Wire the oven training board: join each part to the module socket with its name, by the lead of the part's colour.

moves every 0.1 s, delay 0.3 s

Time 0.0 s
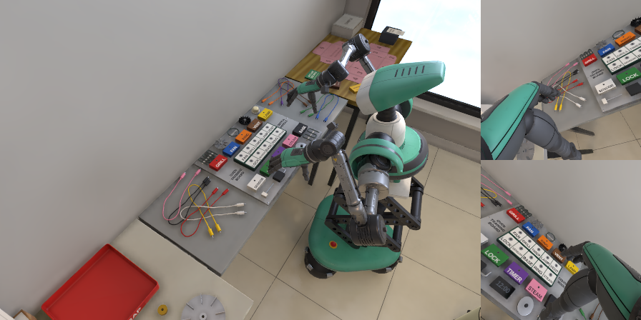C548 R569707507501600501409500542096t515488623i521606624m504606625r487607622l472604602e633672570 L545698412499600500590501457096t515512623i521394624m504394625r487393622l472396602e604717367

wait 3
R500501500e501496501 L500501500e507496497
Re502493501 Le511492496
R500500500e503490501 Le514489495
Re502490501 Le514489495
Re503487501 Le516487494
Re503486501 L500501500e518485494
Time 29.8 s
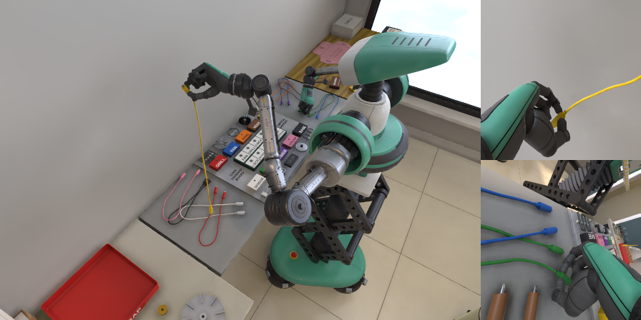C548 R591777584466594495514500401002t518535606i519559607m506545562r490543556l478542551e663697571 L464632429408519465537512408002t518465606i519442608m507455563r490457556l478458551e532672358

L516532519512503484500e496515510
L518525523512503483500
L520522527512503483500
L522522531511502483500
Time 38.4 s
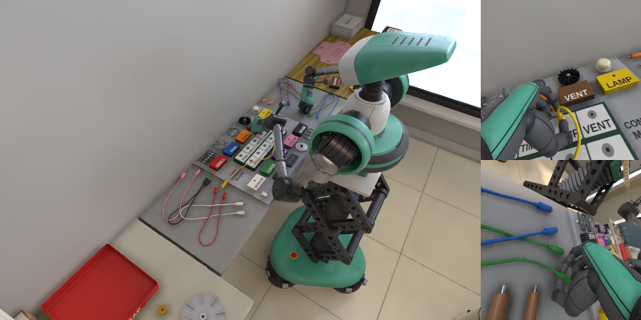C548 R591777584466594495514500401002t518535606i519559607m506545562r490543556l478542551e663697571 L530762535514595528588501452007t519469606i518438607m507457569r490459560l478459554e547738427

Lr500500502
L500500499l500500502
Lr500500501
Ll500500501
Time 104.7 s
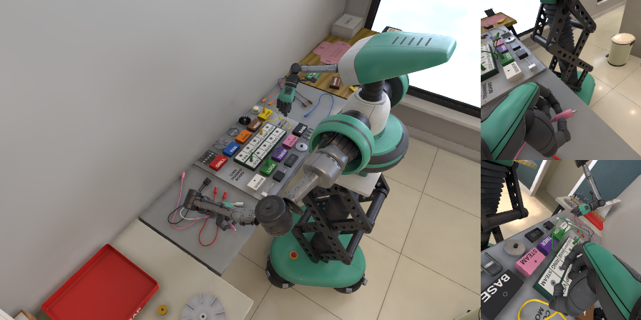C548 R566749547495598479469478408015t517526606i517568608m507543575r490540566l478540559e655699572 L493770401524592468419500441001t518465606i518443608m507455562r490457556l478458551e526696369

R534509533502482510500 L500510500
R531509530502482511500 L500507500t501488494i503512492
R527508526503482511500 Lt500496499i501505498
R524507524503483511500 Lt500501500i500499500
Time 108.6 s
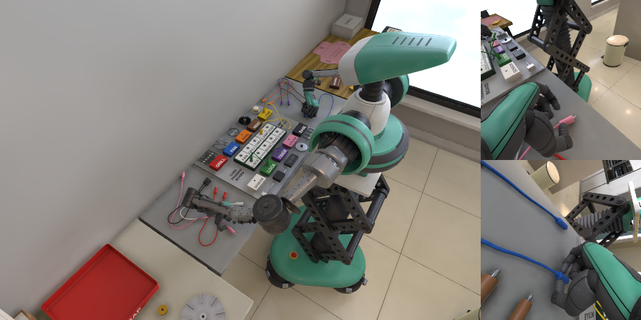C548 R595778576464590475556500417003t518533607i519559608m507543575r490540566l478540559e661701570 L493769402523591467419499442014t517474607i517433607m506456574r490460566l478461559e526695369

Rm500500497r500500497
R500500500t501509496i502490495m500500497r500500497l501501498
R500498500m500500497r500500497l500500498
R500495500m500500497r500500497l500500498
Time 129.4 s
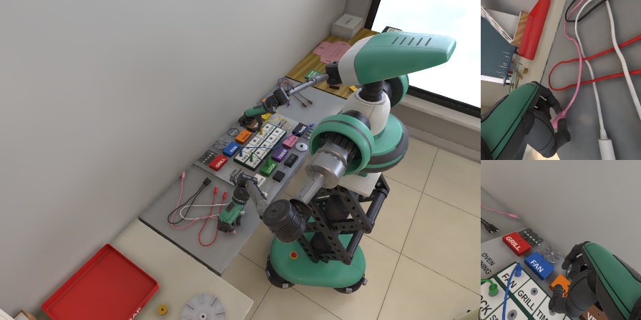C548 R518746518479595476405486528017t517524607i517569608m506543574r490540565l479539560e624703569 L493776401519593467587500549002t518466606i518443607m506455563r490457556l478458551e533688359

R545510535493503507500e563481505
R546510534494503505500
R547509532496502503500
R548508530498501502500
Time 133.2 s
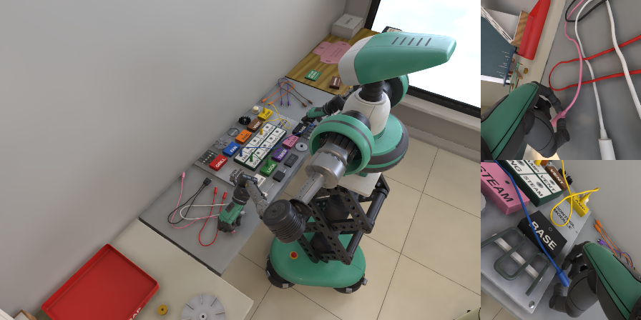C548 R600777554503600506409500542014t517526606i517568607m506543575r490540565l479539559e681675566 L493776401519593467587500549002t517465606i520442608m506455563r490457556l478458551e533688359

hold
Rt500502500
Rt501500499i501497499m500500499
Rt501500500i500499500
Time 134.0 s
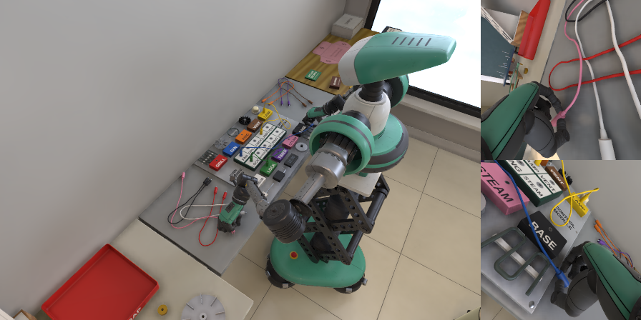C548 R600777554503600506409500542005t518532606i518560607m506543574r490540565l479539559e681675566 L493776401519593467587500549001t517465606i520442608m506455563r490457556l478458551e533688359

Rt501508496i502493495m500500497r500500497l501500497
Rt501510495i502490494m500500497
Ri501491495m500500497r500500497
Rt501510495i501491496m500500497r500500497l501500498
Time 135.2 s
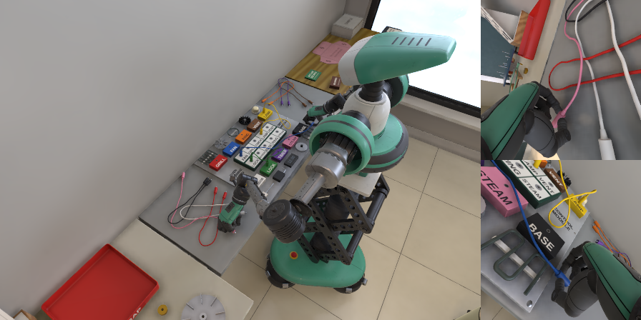C548 R600775554503600506409500542001t518535606i518558607m506543565r490540558l479539553e682673566 L493776401519593467587500549002t519466606i518442607m506455563r490457556l478458551e533688359

R495495502
R486484507
R476472512498500501500m500501500r499502499l500501499
R468464516496500503500
R463460516494500505500
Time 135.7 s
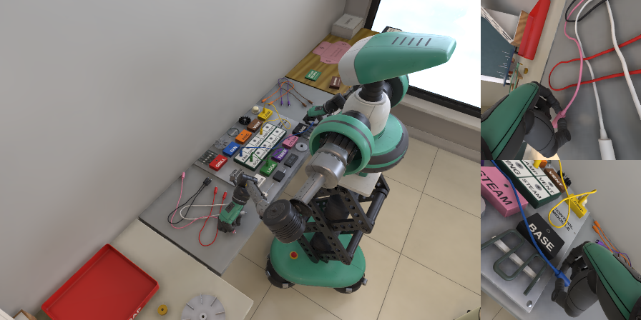C548 R599774555503600506409500542001t518535606i518558607m506544563r490541556l478541551e682672566 L493776401519593467587500549002t519466606i518442607m506455563r490457556l478458551e533688359

R460459515493500506500
R460464509492501506500
R460473500491501507500
R461483490490500508500
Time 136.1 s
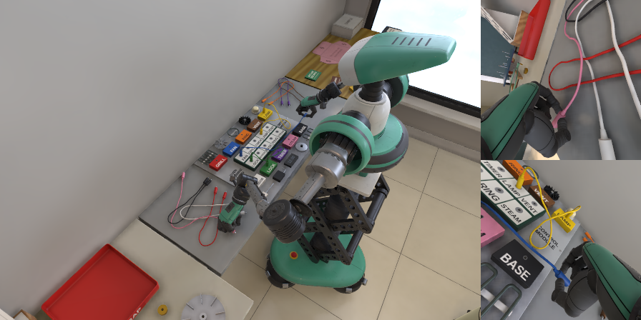C548 R586760561499600500409499542002t518535606i518558607m506545563r490543556l478542551e681670567 L493776401519593467587500549002t519466606i518442607m506455563r490457556l478458551e533688359

R461491480490500508500
R460496473490500507500
R457498469491500507500
R455498468491499507500
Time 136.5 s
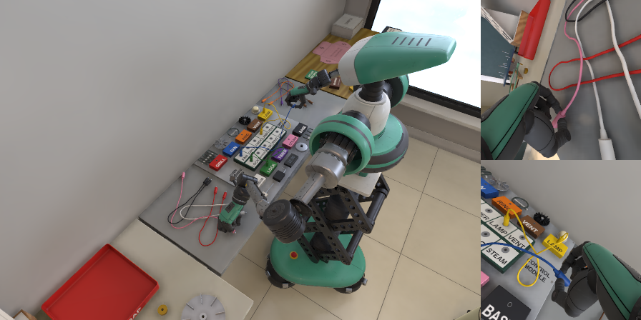C548 R571751561490599490410495542002t518535606i518558607m506545563r490543556l478542551e678677568 L493776401519593467587500549002t519466606i518442607m506455563r490457556l478458551e533688359

R454498467491499506500
R454498467492498505500
R454499466492498505500
R454498467492498505500 Lt500490494
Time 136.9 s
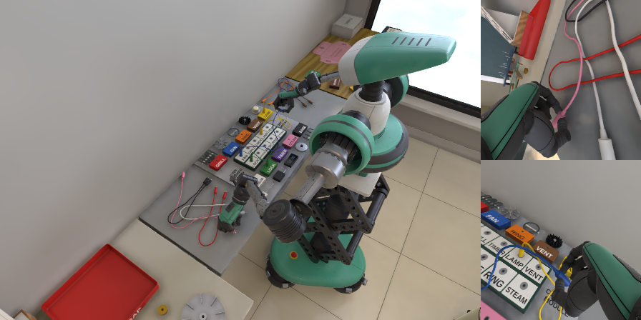C548 R551749547480595475410492542002t518535606i518558607m506545563r490543556l478542551e664700569 L493776401519593467587500549002t519466606i518443607m506455563r490457556l478458551e533688359

R454498467492498505500
R454498467493498504500
R454499467493498504500
R454498467493498503500e455514482
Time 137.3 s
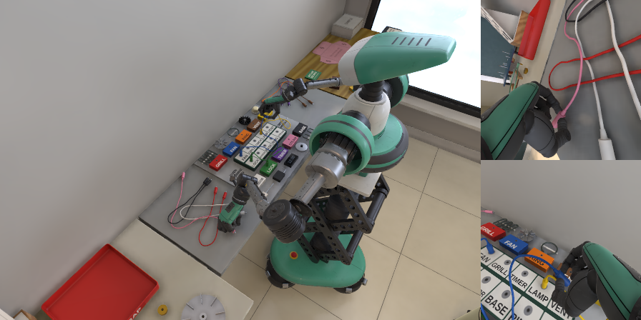C548 R532748534475590464409491541002t518535606i518558607m506545563r490543556l478542551e646715565 L493776401519593467587500549002t518466606i518442607m506455563r490457556l478458551e533688359

R454498468493497503500e455509481
R455498468493497503500e456506480
R456499470492497503500
R461503473492497502500
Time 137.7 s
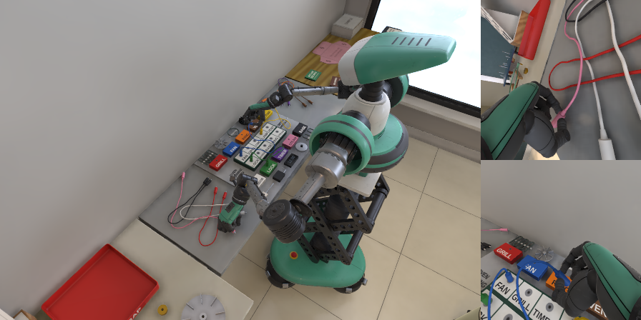C548 R512747520473585454408491538002t518535606i518558607m506545563r490543556l478542551e627721558 L493776401519593467587500549002t518465606i518442607m506455563r490457556l478458551e533688359

R467510478491496502500
R476520484492496502500
R484530492492497502500
R492532497493498501500
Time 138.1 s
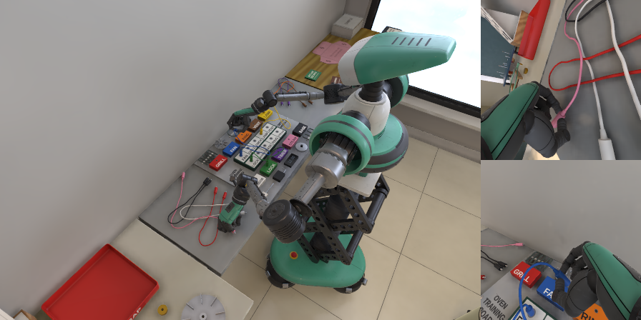C548 R495748508473578444406492534002t518535606i518558607m506545563r490543556l478542551e612722549 L493776401519593467587500549002t518465606i518442607m506455563r490457556l478458551e533688359

R497528500
R500518501
R501509501500500501500
hold
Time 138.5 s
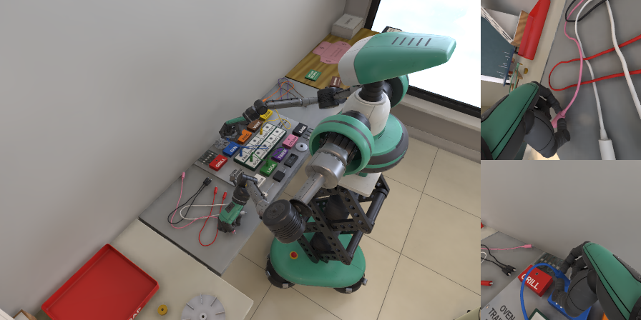C548 R489758504475571435405494530002t518535606i518558607m506545563r490543556l478542551e608724544 L493776401519593467587500549002t518465606i518442607m506455563r490457556l478458551e533688359

R500500501500500500500
hold
R500500501t502511494
R502503502
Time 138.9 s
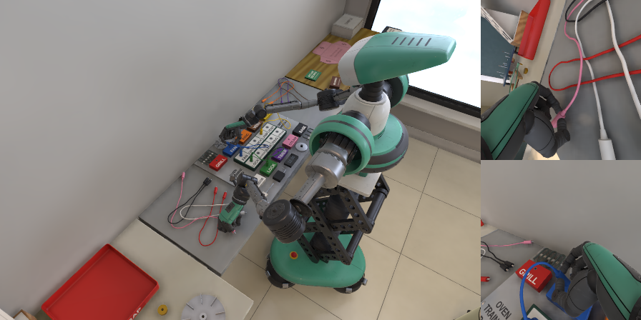C548 R489762504474571434405493530002t518535606i518558607m506545563r490543556l478542551e608725544 L493776401519593467587500549002t518465606i518442607m506455563r490457556l478458551e533688359

R504507503
R504508503
R501506501
R499506500
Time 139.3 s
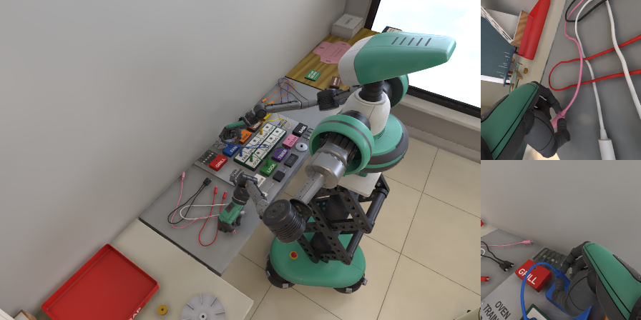C548 R489762505474571434405493530002t518535606i518558607m506545563r490543556l478542551e608725544 L493776401519593467587500549002t518465606i518442607m506455563r490457556l478458551e533688359

R497506499
R497505500
R498503500
R500502501
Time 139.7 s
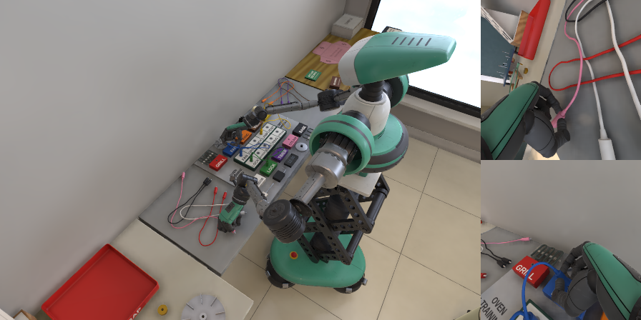C548 R490765505474571435405493530002t518535606i518558607m506545563r490543556l478542551e608725543 L493776401519593467587500549002t518465606i518442607m506455563r490457556l478458551e533688359

R501502502
R502502505
R503501507
R504501509
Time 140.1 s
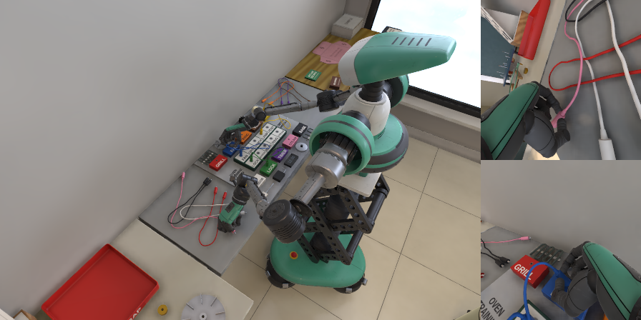C548 R489767505474571434405493530002t518535606i518558607m506545563r490543556l478542551e608725543 L493776401519593467587500549002t518465606i518442607m506455563r490457556l478458551e533688359

R504502510
R503503508
R502502505
hold
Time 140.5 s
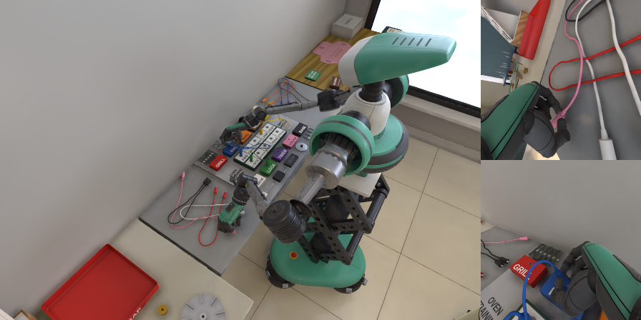C548 R490766507474571434405493530002t520535606i518558608m506545563r490543556l478542551e609725544 L493776401519593467587500549002t518465606i518442607m506455563r490457556l478458551e533688359

hold
hold
R501502502501500499500t498510494
R502503502505500498500
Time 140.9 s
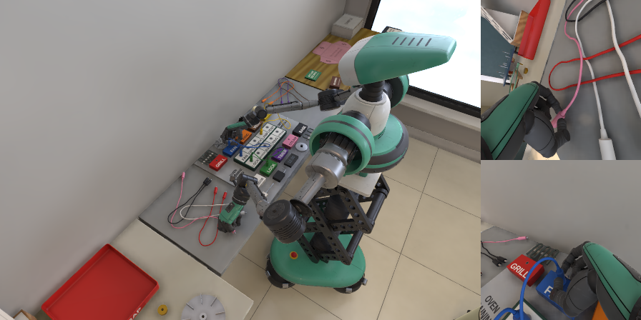C548 R490766508474571434405493530002t521535606i518558608m506545563r490543556l478542551e609725544 L493776401519593467587500549002t518465606i518442607m506455563r490457556l478458551e533688359

R502503503509501497500
R502504503508501497500
R502505502
R501506501
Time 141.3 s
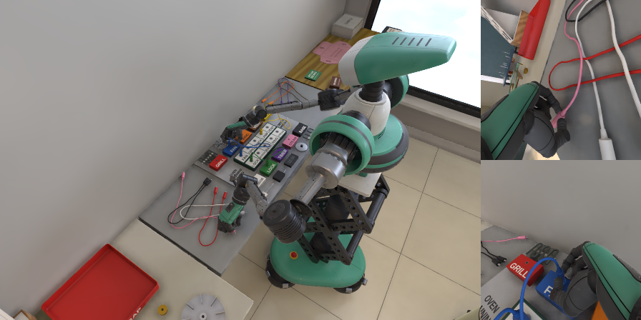C548 R490766508475573436405493530002t521535606i518558608m506545563r490543556l478542551e609725545 L493776401519593467587500549002t518465606i518442607m506455563r490457556l478458551e533688359

R501507501
hold
hold
R501506500
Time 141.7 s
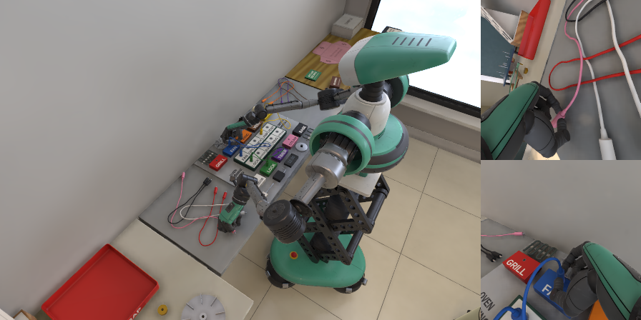C548 R491767509476577441405493530002t521534606i518559607m506545563r490543556l478542551e609725545 L493776401519593467587500549002t518465606i518442607m506455563r490457556l478458551e533688359

R501506499
hold
Rt498511495
hold
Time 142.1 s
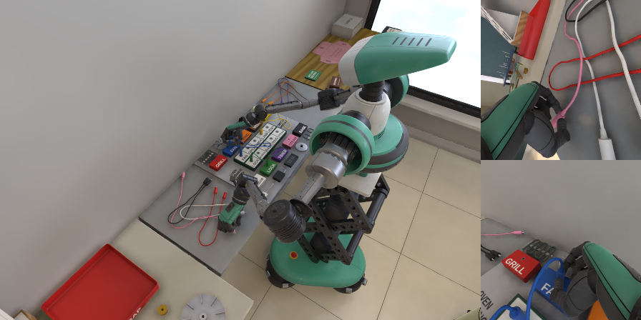C548 R491768509476577441405493530003t520534605i518559607m506545563r490543556l478542551e609725545 L493776401519593467587500549002t518465606i518442607m506455563r490457556l478458551e533688359

hold
R500504500t499509496i502492496
R500503500501500499500t500503499i501497499
R500502499507500496500t500499500i500501500
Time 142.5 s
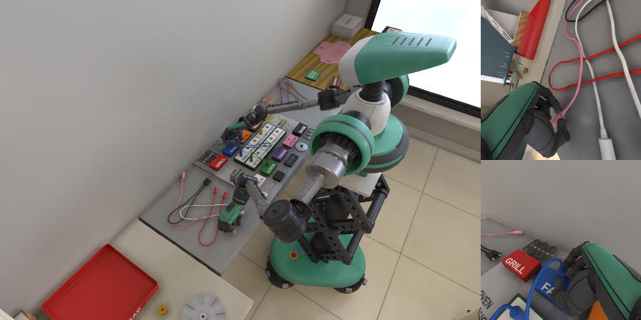C548 R491768509476577441405493530003t519534606i518559607m506545563r490543556l478542551e609725544 L494776401518593467587500549002t518465606i518442607m506455563r490457556l478458551e533688359

R500502498514500493500e490493500
R499501497518500492500t500498500i499502500
R499498498519501492500t500497501i499502500
R499491498518501492500
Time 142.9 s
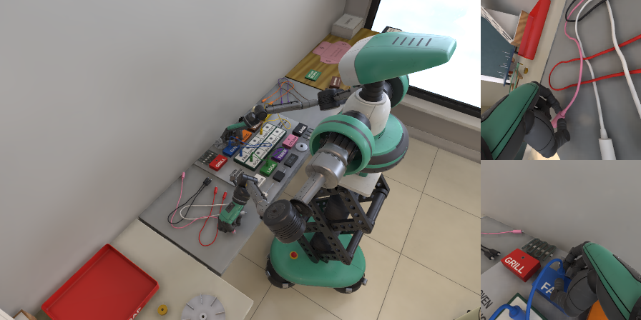C548 R491768509478581446405495530004t519534605i519559607m506545563r490543556l478542551e607724544 L493776401519593467587500549002t518465606i518442607m506455563r490457556l478458551e533688359

R499484498518501492500t500499500i500502500m500499502r500499502l500499501
R500479498514500493500t499500500m500499506r500499504l500499503 Lt501490495i502510494
R500478499510500495500r501497504l501498506
R500485500t499500500m500500506r500500505l501499503
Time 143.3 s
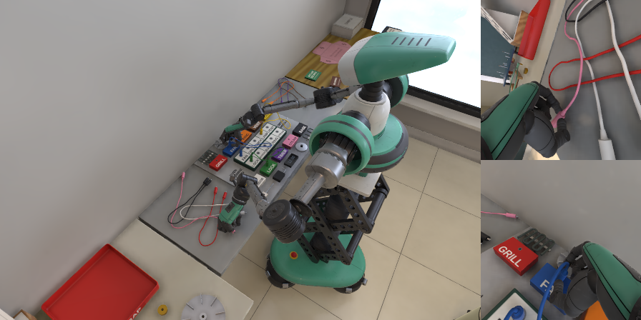C548 R491767509488594468405498530008t519531606i518562608m506545563r490543556l478542551e601720543 L493776401519593467587500549002t518465606i518442607m506455563r490457556l478458551e533688359

Rt499500500m500500505r500499503l501500502
Rm500500504r500500502l500500502
R500500500500500500500r500500502
Rm500500502r500500502l500500502
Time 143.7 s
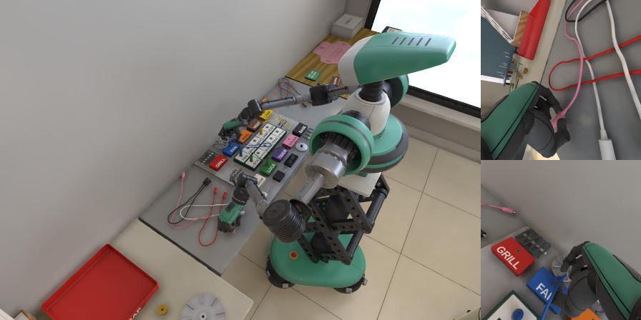C548 R491760509494598480405500530007t518531606i518563607m506544570r490541561l478540555e597717543 L493776401519593467587500549002t518465606i518442607m506455563r490457556l478458551e533688359

R500500500502500499500t500501500i500499500r500500503l501499503
R501500501505500499500t500504499i500496499m500500499r500500501l501499501
R501500500508500498500t500505500i500496500m499500500r500500502l501499501
R500501499509500497500i501496501
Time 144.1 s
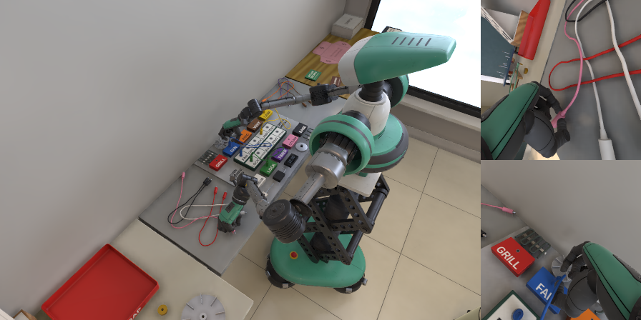C548 R491761510494598481405501531007t518531606i518563608m506544574r490540564l478540558e597716543 L493776401519593467587500549002t518465606i518442607m506455563r490457556l478458551e533688359

R499502499507500498500i500497501m500500501r500500501
R500504499t500501500i500498500
R501505500t500500499i500497498r500500499
R500505499t500499500i500500499r500499500
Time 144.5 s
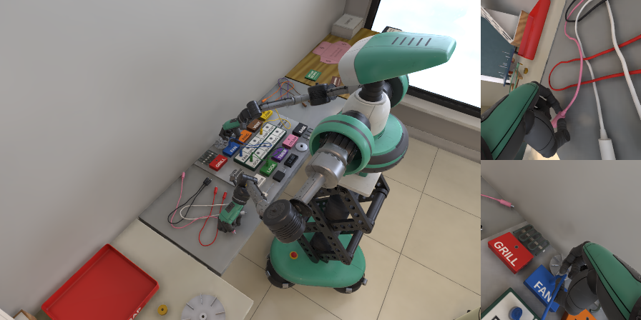C548 R491761510497600490405500531001t518536606i519559608m506544574r490540566l479539559e595715542 L493776401519593467587500549002t518466606i518443607m506455563r490457556l478458551e533688359

R500505499t500500499i500498499r500500499
R500507499t501504498i501495498m500500498r500500498l500501498
R500509500t501506497i501493497m500500497r500500497l501500497
R501511500t501506498m500500497r500500497l501500497
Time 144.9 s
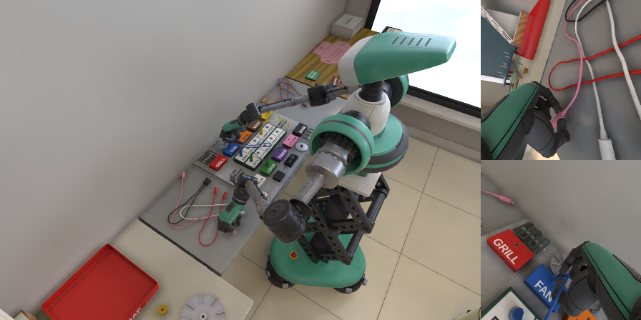C548 R491763510497600492405500531000t518536605i519557607m506544574r490540566l479539559e595716541 L493776401519593467587500549002t518466606i518443607m506455563r490457556l478458551e533688359

R501512500m500500497r500500497l501500497e500500500
Rm500500497r500500497
R500508501500500499500m500500497r500500497l500500498
Rm500500497r500500497l500500498
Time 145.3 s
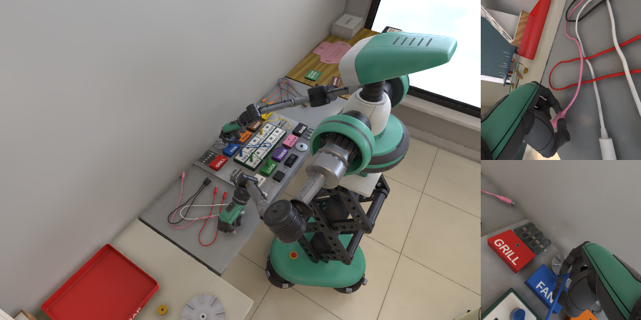C548 R491764509496600492405499530000t518536604i519556606m506544571r490540562l479539556e595716540 L494775401518593467587500549002t518466606i518443607m506455563r490457556l478458551e533688359

hold
R501507501t501505499m500500498l500500499 L499498500
R501504501t500501501i500499500m500500501r500500501l500500501 L499490501
R502501501t500495502i499507501m500500505r500500503l500500503 L498480501500501501500
R502500503t499489502i498513501r500499504 L496473501498505502500
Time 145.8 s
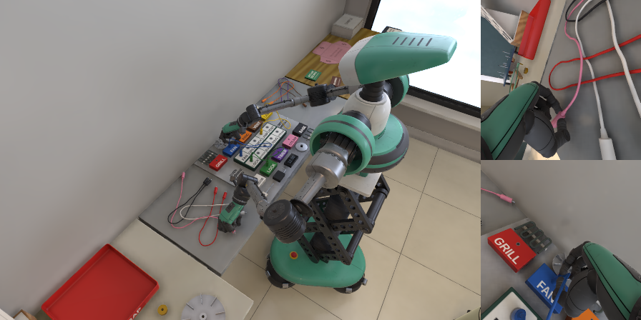C548 R491764509497600492405499530000t518536604i519556606m507544567r490540559l479539553e594715541 L494776401518593467587500549002t518466606i518443607m506455563r490457556l478458551e533688359

R503497506t500496502i499505502r499502505l500500505 L494470502495510503500
R503490509t499495501i499505501m500500502r499501504 L491469504493514504500
R504482511t499494501i499506500m500500503r500501503 L488469504491516505500
R506472516500501500500 L485465504490517506500
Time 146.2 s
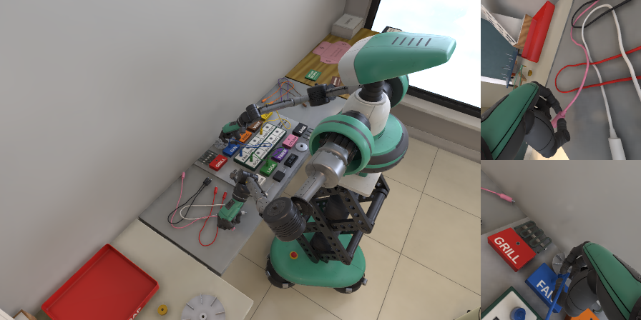C548 R491765510498600492405500530010t517529606i518565607m507544571r491539562l479539556e595715541 L492768401515592465589502545002t517466606i518443607m506455563r490457556l478458551e532681358

R508464522500502499500t500496500r500500501 L482460504490517506500
R512462527499507495500 L479453505490516507500
R517466529498512492500 L478449505491515507500
R521476527498515489500 L477448504491514506500
